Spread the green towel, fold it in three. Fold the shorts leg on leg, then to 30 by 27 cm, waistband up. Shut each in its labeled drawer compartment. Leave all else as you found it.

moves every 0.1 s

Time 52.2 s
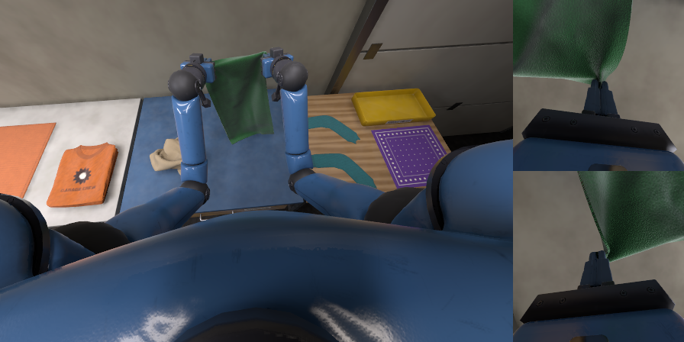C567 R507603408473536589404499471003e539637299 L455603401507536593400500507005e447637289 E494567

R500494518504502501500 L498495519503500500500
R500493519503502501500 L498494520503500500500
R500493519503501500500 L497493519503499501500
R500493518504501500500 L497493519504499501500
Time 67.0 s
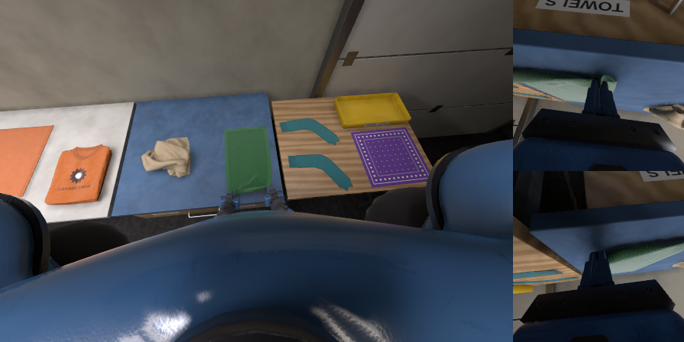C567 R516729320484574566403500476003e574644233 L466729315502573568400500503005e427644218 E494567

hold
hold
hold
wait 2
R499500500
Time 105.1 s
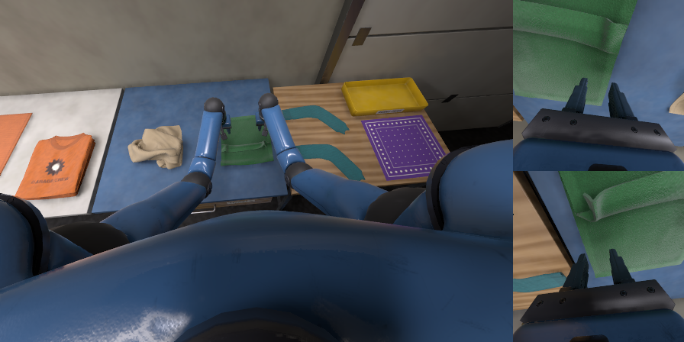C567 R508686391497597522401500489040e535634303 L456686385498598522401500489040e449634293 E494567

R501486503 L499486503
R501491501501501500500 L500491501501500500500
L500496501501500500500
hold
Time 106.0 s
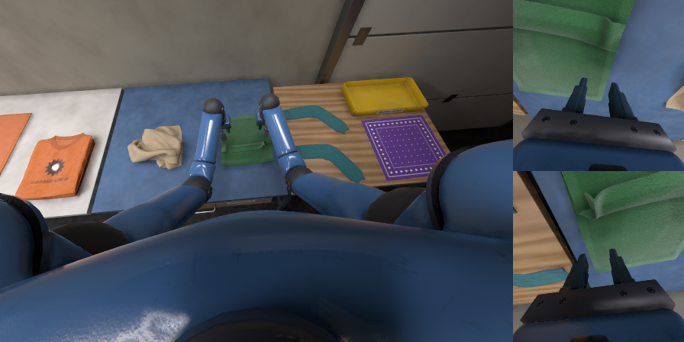C567 R509683389496596527401500489040e536637298 L456683383497596527401500489037e449637288 E494567

R500503472509500501500 L501502473509500501500
R501503470510500501500 L501503471510500501500
R501503471510500501500 L501503471510500501500
R501504472510500501500 L502503472510500501500
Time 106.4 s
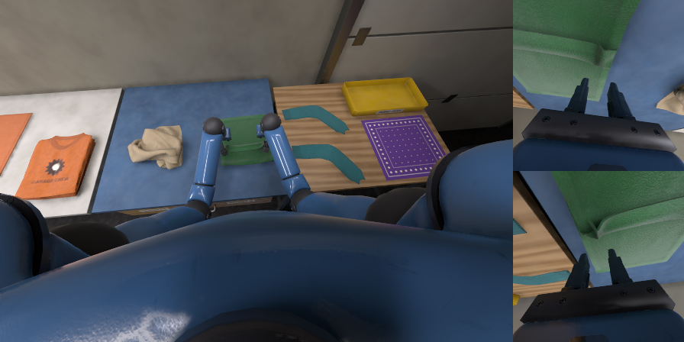C567 R509684377495591541401499489036e541645280 L456684371496591541401500489036e448645269 E494567

R501504472510500501500 L502504472510500501500
R501503472509500501500 L502504471510500501500
R501503472510500501500 L502503471510500501500
R500503471510500501500 L501503471510500501500
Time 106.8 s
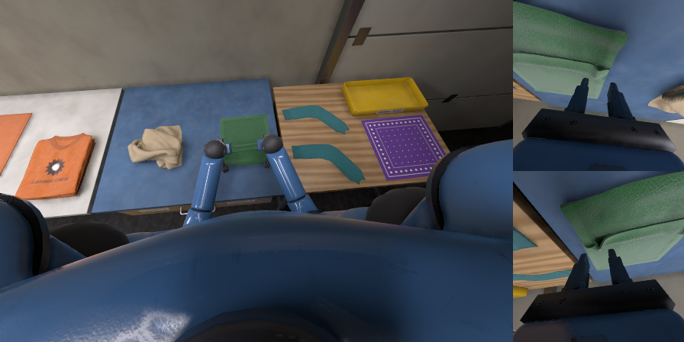C567 R509686366494585553401500489036e548649261 L457686360494585553401500489036e445649248 E494567

R500503471510500501500 L501503471510500501500
R501503471510500501500 L501503472509500501500
R501503472509500501500 L502503473509500501500
R501502478507500501500 L501502477508500501500
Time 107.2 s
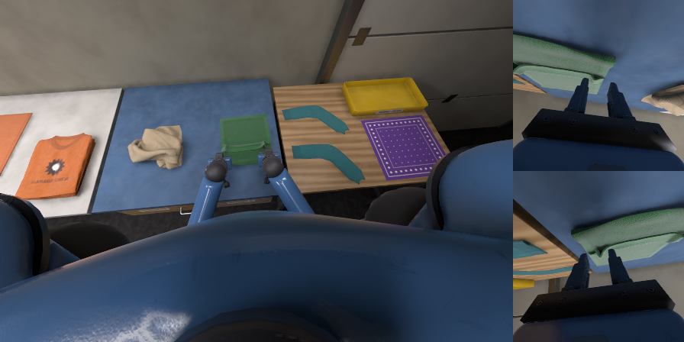C567 R510687351492574567401500489036e558649245 L458687346493575566401500489036e441648230 E494567

R500502485506500501500 L501501484506500500500
R500501492 L500501493
R500501498 L500501498
hold
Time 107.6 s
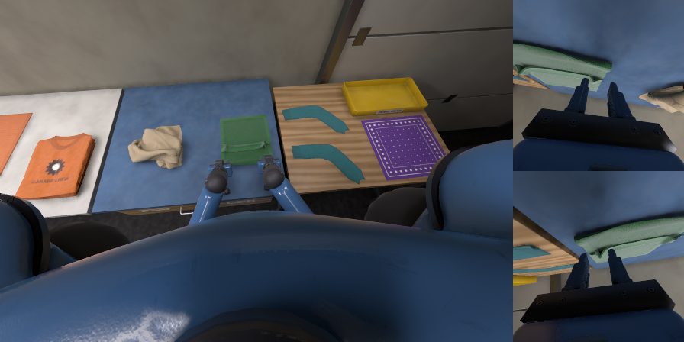C567 R510688347492570570401499489036e562648241 L458687341493571570401501489036e438647224 E494567

hold
hold
B506499499
B515499498
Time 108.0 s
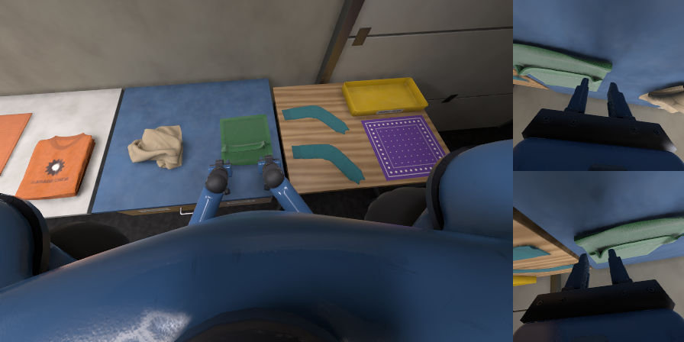C567 R510687347492570571401499489036e562648242 L458687341493571570401500489036e438647225 E494567

B524500498
B526500498
L499502504 B523500499
B513500499
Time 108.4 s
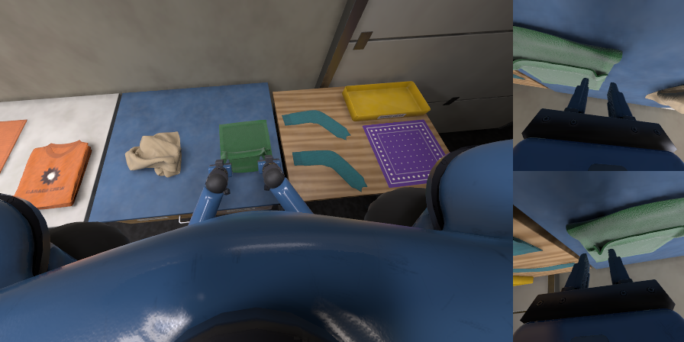C567 R510688347492571570401499489036e561648241 L458688341493571570401500489036e438647224 E494567

hold
hold
hold
hold
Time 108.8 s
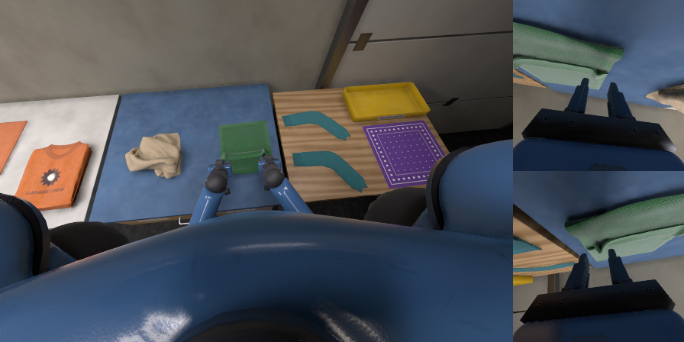C567 R510687348492570571401499489036e561648242 L458687342493571570401500489036e438647225 E494567

hold
hold
hold
hold
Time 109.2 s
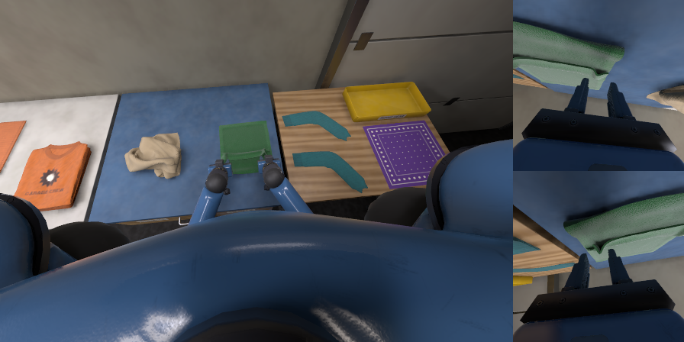C567 R510688347492571570401499489036e562648240 L458688341493571570401500489036e438647223 E494567

hold
hold
R499500504 L500501504
R499501508501500500500 L500502508501500500500
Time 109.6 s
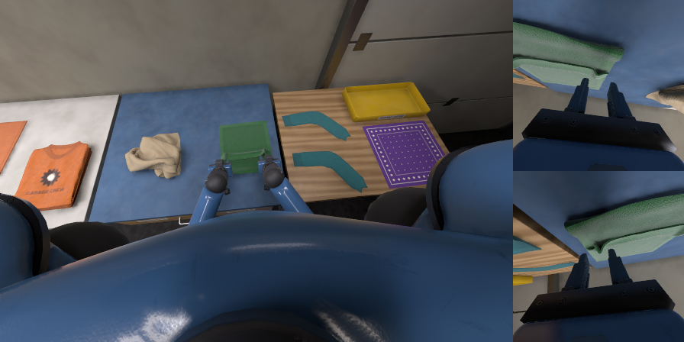C567 R510688347492571570401499489036e561648242 L458688341493571570401500489036e438647225 E494567

R498502512502500500500 L500502510502500500500
R498503513503500500500 L499503511503500501500
R498503513503500500500 L499504511504500501500
R498504512503500500500 L500505510503499500500
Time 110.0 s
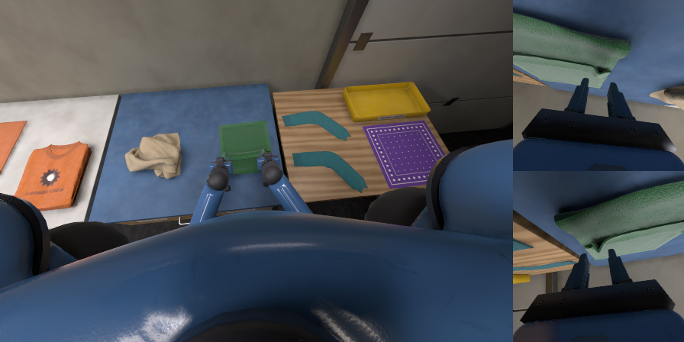C567 R509689353492568573401500489036e559649244 L458689346492568573401500489036e439648227 E494567

R499505511503499500500 L500506509503499500500
R499506510503499501500 L499507508503500501500
R499507508502500501500 L499508507
R499507507501500500500 L500509506501500500500
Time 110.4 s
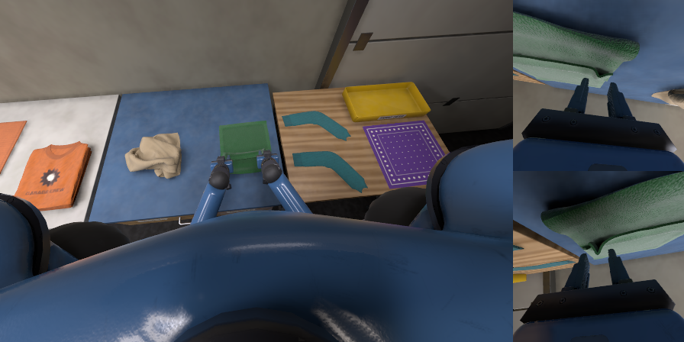C567 R508692357491565576401500488036e557649246 L458693350491565575401500488036e440648229 E494567

R499509506501500500500 L500510505501500500500
R499510505 L499511504
R500509504 L499510503
R500507502 L500507502
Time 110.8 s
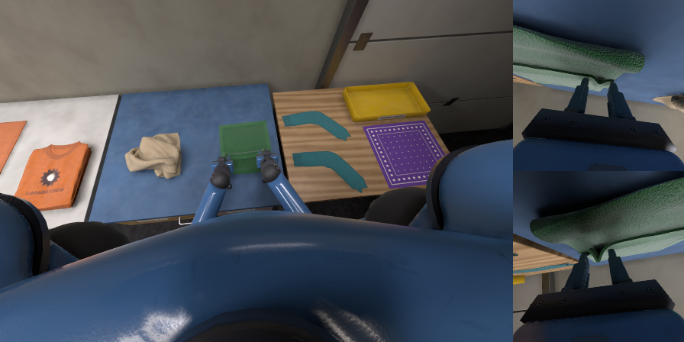C567 R508696360491564576401500488036e556649248 L457697352491564576401500488036e441649231 E494567

R500504500 L500503500
hold
L500500500
hold
hold
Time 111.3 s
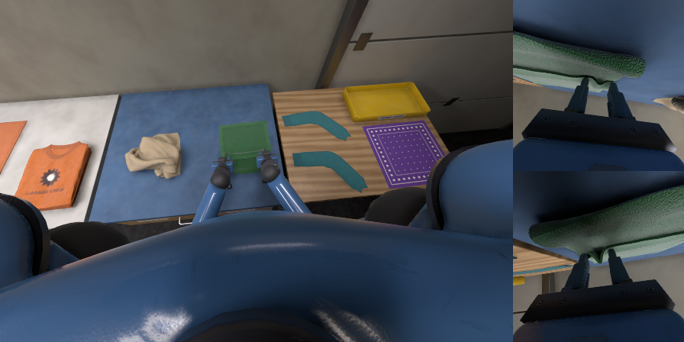C567 R508697360491564576401500488036e556649248 L457698352491564576401500488036e441649231 E494567

hold
hold
R499500501 L499500501
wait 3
R500500500500500500464 L500500500500500500490
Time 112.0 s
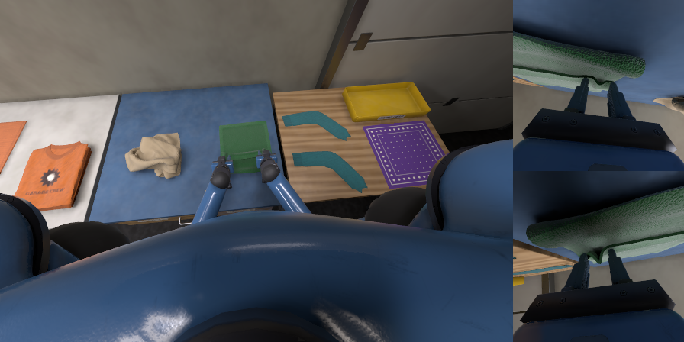C567 R508697360491564576401500488036e555649249 L457698352491564576401500488036e441649232 E494567

L500500500500500500490
L500500500500500500490
R500499500
hold
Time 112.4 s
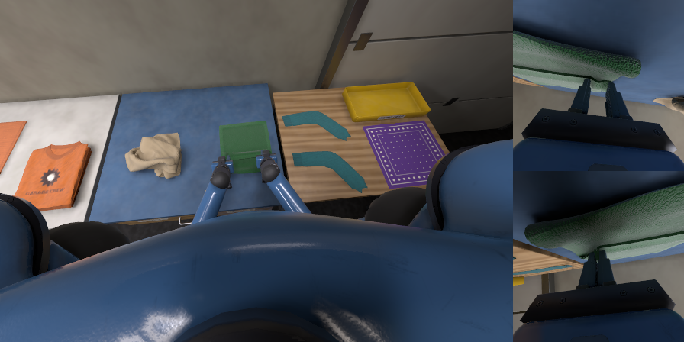C567 R508697360491564576401500488007e555649249 L457698353491564576401500489030e441649232 E494567

L500500500500500500490
L500500500500500500490
L500500500500500500492
L500500500500500500492
L499500500500500500492
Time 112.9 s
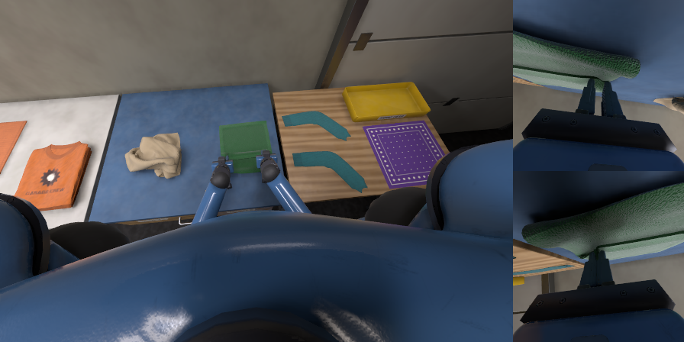C567 R508697360491564576401499488004e555649249 L457698353491564576401500489017e441649232 E494567

hold
L500500500
L500500500500500500495
hold
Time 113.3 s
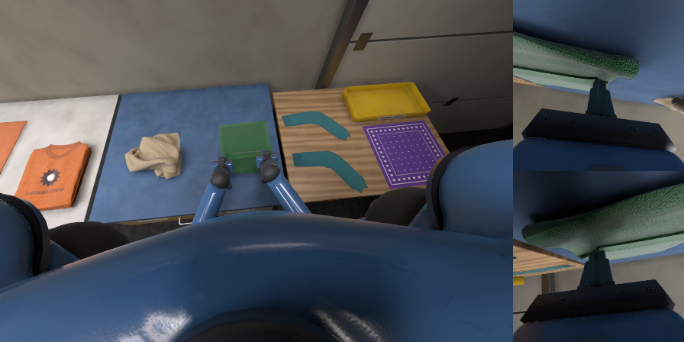C567 R508697360491564576401500488004e555649248 L457698352491564576401500489000e441649232 E494567

hold
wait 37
L500498500
L501496500
L501495500
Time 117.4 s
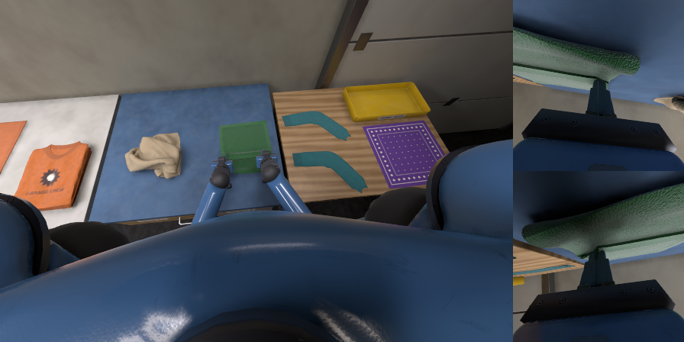C567 R508697360491564576401500488004e555649248 L457697352491564576401500489000e441649231 E494567

L502495500
L502497500
L503498501500500501540
L503498502
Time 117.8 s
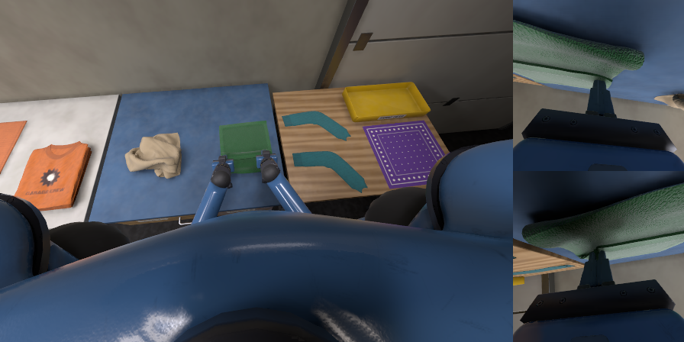C567 R508697360491564576401500488004e555649249 L458696353491564576401499489000e441649232 E494567

L502499502
L501500501
hold
hold
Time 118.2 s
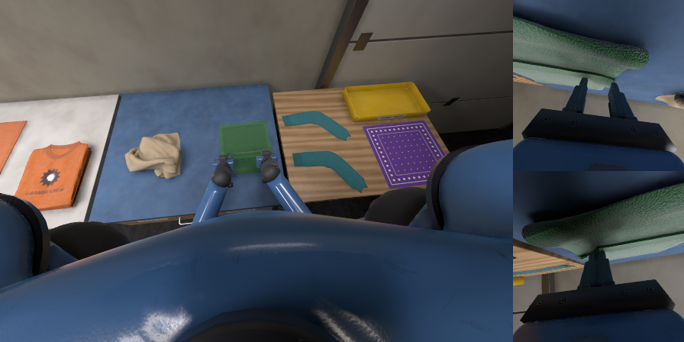C567 R508697360491564576401500488004e555649248 L459696353491564576401499489040e441649233 E494567

hold
hold
L500501500
L500502500
L500503500501499499500
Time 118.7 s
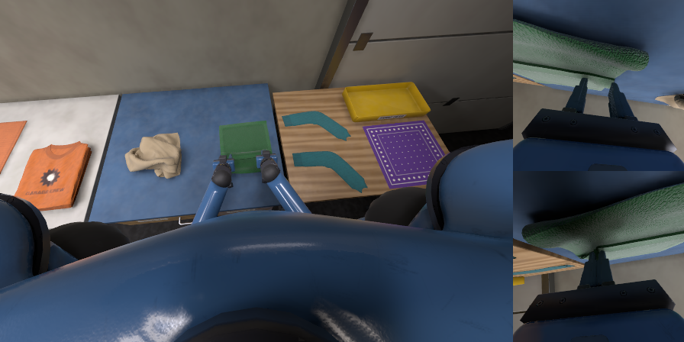C567 R508697360491564576401500488004e555649248 L459696353491564576401500488040e441649233 E494567

L500504500
L500505500500500500500
L500504500
L499504500
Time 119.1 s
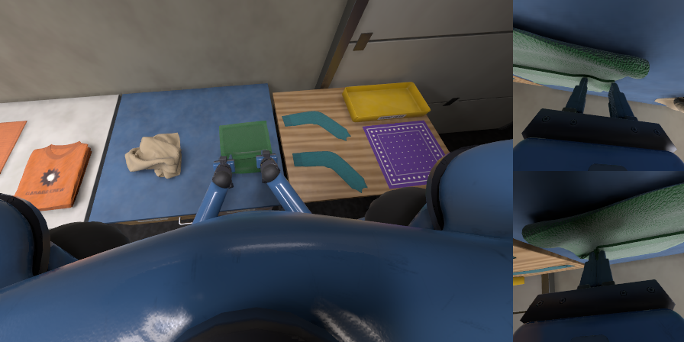C567 R508697360491564576401500488004e555649249 L459698353491564576401500488040e441649233 E494567

hold
L500502500
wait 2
L501501500500500500494
L502501500500500500490
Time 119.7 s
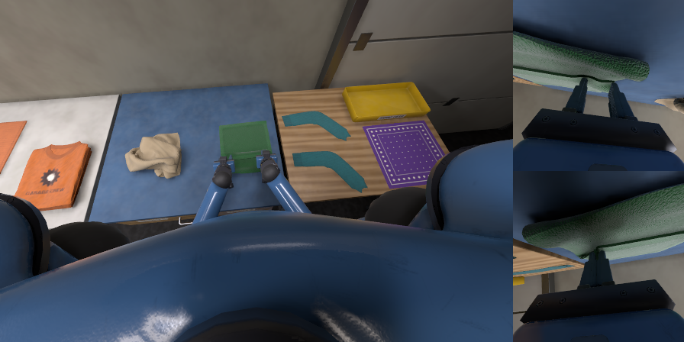C567 R508697360491564576401500488004e555649249 L459699353491564577401500488040e441649233 E494567

L502501500
L502501500499500500490
L502501500499500500490
L502501500500500500490
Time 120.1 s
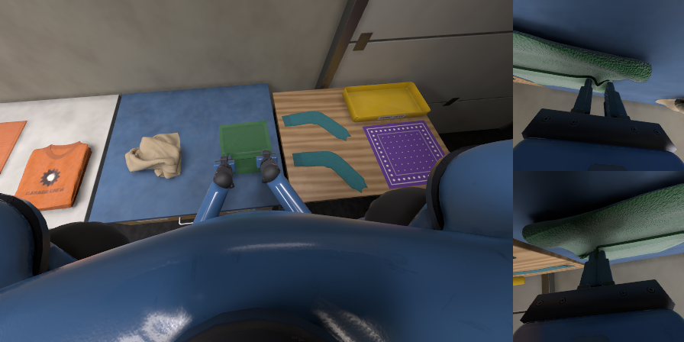C567 R508697360491564576401500488004e555649249 L460699354491564576401500488024e441649233 E494567

L502501500
L502501500500500500493
L503501501
L503502501499500500492
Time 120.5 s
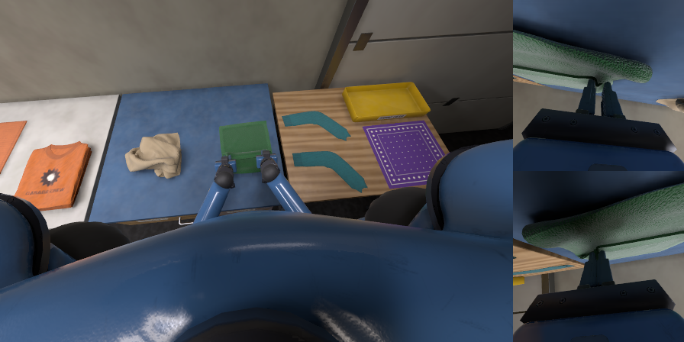C567 R508697360491564576401500488004e555649249 L461699354491563577401500488016e441649234 E494567

L503502500499500500492
L503502500500500500494
L502502500500500500494
L501501500499500500495
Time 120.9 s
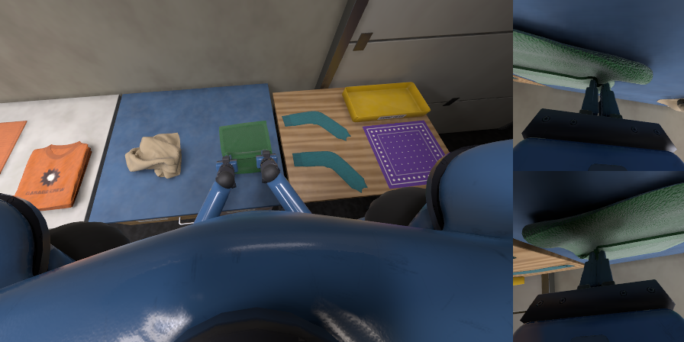C567 R508697360491564576401500488004e555649249 L462699354491563577401500488010e441649234 E494567

L500502500499500500495
L500502500499500500495
hold
hold
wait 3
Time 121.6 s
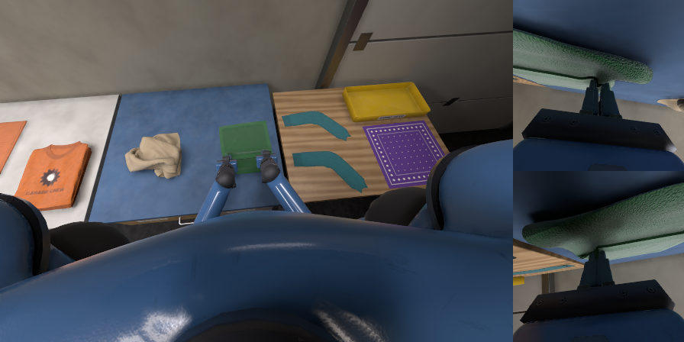C567 R508697360491564576401500488004e555649249 L462699354491564576401500488009e441649234 E494567

R500499500498500499500 L500500501498500500500
R500498501497500499500 L500499501497501499500
R500497502495500499500 L500497502495500499500
R500495502494500499500 L499495502493500499500
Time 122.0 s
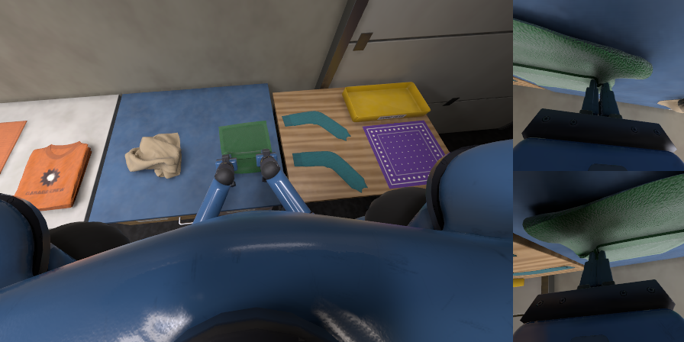C567 R508696361492569572401500488004e554649250 L462698354491568573401500488009e442649236 E494567

R500494502494501499500 L499494502493500499500
R501495502493501499500 L500494502493500499500
R500495502493500499500 L500494503493500500500
R500495502493500499500 L499494502493501500500
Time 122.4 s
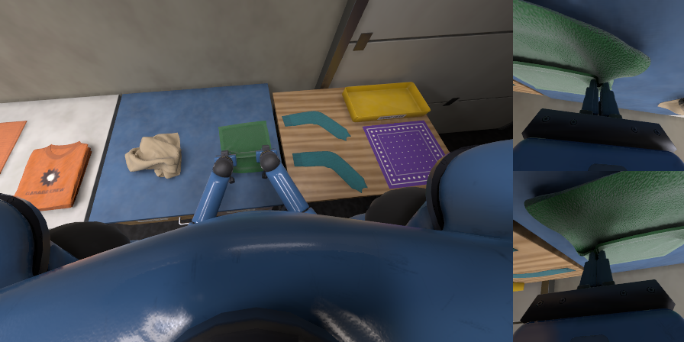C567 R508694362493576565401500489004e552649254 L461695355492576565401500488009e443649240 E494567

R500496501495500500500 L500494501495501499500
R500497501496500500500 L500496501496500499500
hold
hold
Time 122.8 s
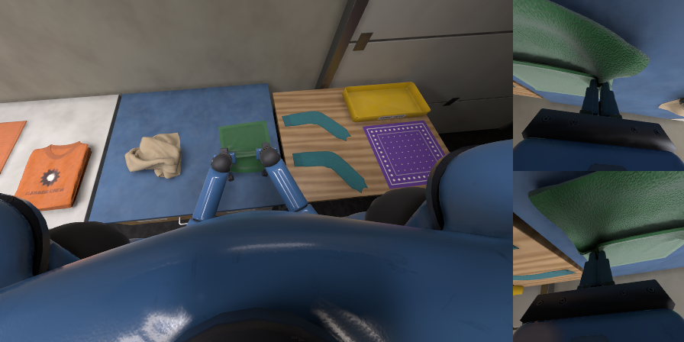C567 R508693362493579561401500489004e551649256 L461694356493579561401501488009e444649243 E494567

hold
L500500500500500500531
hold
hold
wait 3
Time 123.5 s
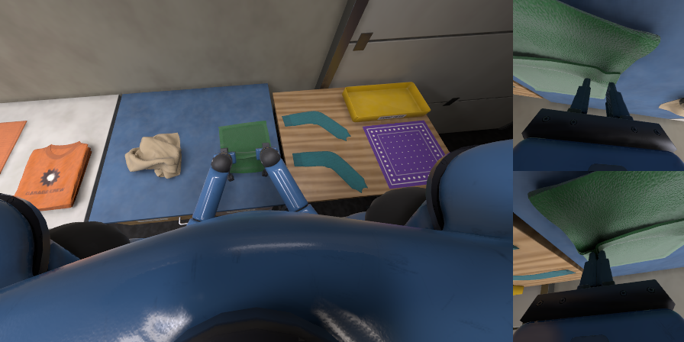C567 R508693362493579561401500489004e551649256 L461694356493579561401501488031e444649243 E494567

hold
hold
L500499499
R500499501498500499500 L500498498
R500498501496500499500 L499498497
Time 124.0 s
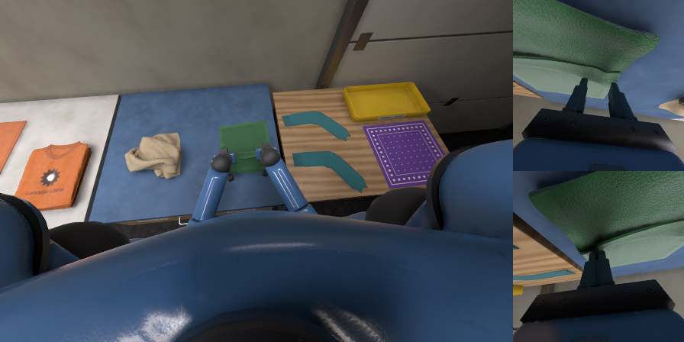C567 R508693362493580560401500489004e550649257 L461694355493579561401501488040e444649242 E494567

R500497502493500499500 L499497496
R500497503491500499500 L499496494
R500497503490500499500 L499497493
R500497503490500499500 L500497494
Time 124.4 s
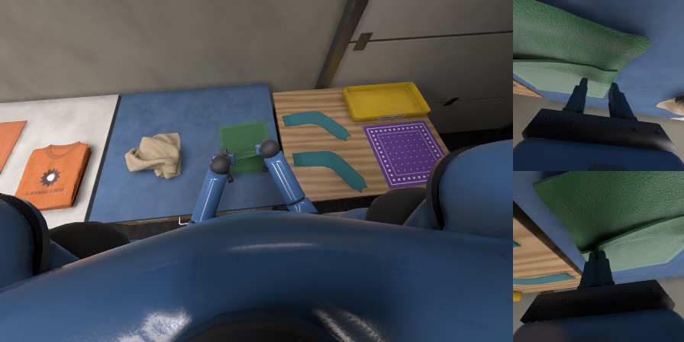C567 R508692363495587550401500488004e547649263 L461692353493579561401501489040e443649240 E494567

R500497503491500499500 L500496495
R500498503490500499500 L500497495
R500498504490500499500 L500497495501500501500
R500499504490500499500 L500497495
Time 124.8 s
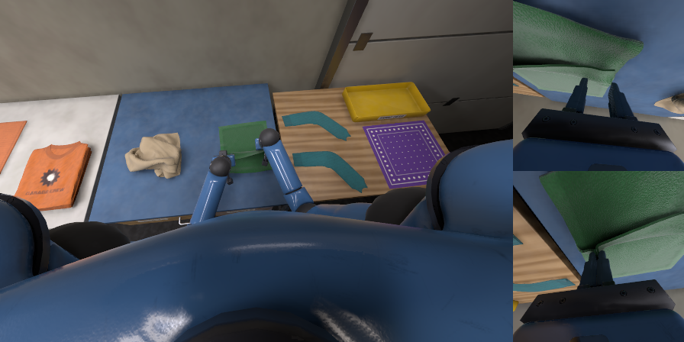C567 R508691365496593536401500488004e543648272 L461691351493579561401500488040e443649238 E494567

R500500504490500499500 L501498496
R500500504491500499500 L501498497
R500500504491500499500 L501498497
R500500504490500498500 L501498497
